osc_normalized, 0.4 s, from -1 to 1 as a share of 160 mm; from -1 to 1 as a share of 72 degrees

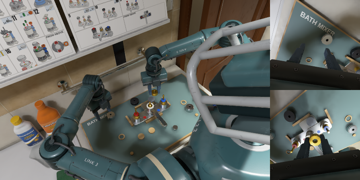R 471 -36 989, 0 0 -100, -33 -94 0, 30. L 530 219 940, -1 -1 -100, 29 -96 1, 56. Base. Camera -57 310 1661, 63 -29 -72, -50 -86 -9

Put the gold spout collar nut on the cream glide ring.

[-0.076, 0.194, -0.171, 0.000, 0.000, 0.000, 1.00, 0.003, 0.006, -0.002, 0.000, 0.000, 0.000, -0.03, 0.000, 0.000, 0.000]
